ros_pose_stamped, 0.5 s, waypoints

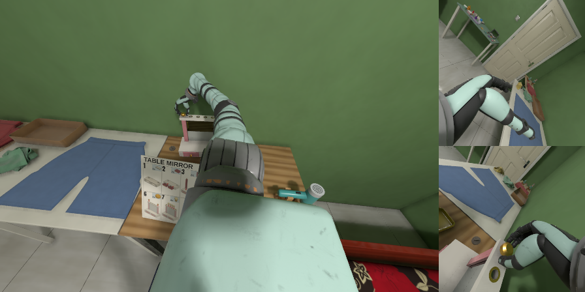R 333 -752 255, 0 0 -100, 100 4 0, 29, tips 13 18 105, 18 60 106, 3 60 105. L 407 108 363, 48 -88 1, -84 -46 29, 81, tips 13 10 103, 18 -89 104, 3 -89 105. Base. Head -80 45. Camera 30 -83 720, 9 -70 -71, -98 -17 5
right_pose: {position: {x: 0.3331, y: -0.7517, z: 0.2555}, orientation: {x: 0.693, y: 0.721, z: -0.001, w: 0.001}}
right_gripper: {position: 0.0288}
right_thumb: {thumb_x: 0.0128, thumb_y: 0.0184, thumb_z: 0.1046}
right_index: {index_x: 0.0180, index_y: 0.0599, index_z: 0.1056}
right_middle: {middle_x: 0.0034, middle_y: 0.0596, middle_z: 0.1050}
left_pose: {position: {x: 0.4071, y: 0.1081, z: 0.3629}, orientation: {x: 0.652, y: -0.264, z: 0.552, w: 0.448}}
left_gripper: {position: 0.0806}
left_thumb: {thumb_x: 0.0127, thumb_y: 0.0103, thumb_z: 0.1033}
left_index: {index_x: 0.0178, index_y: -0.0890, index_z: 0.1043}
left_middle: {middle_x: 0.0034, middle_y: -0.0895, middle_z: 0.1053}
base: {forward: 0.0000, left: 0.0000, turn_left: 0.000}
head: {pan: -1.396, tilt: 0.777}

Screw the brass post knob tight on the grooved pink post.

right_pose: {position: {x: 0.3334, y: -0.7520, z: 0.2552}, orientation: {x: 0.852, y: 0.524, z: -0.003, w: -0.002}}
right_gripper: {position: 0.0070}
right_thumb: {thumb_x: 0.0136, thumb_y: 0.0294, thumb_z: 0.1023}
right_index: {index_x: 0.0171, index_y: 0.0505, index_z: 0.1034}
right_middle: {middle_x: 0.0035, middle_y: 0.0553, middle_z: 0.1042}
left_pose: {position: {x: 0.4073, y: 0.1081, z: 0.3628}, orientation: {x: 0.651, y: -0.264, z: 0.552, w: 0.449}}
base: {forward: 0.0007, left: 0.0000, turn_left: 0.000}
head: {pan: -1.395, tilt: 0.777}
